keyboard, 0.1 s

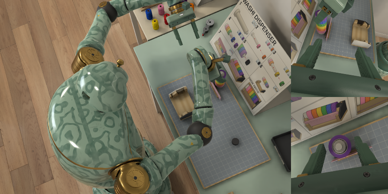R 140 1356 689, 46 88 10, 21 0 -98, 56. L 13 1271 818, 30 57 -77, -93 -1 -37, 66. Base. Camera 1469, -12 91 40, 99 13 0

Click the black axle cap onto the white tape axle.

R> r18
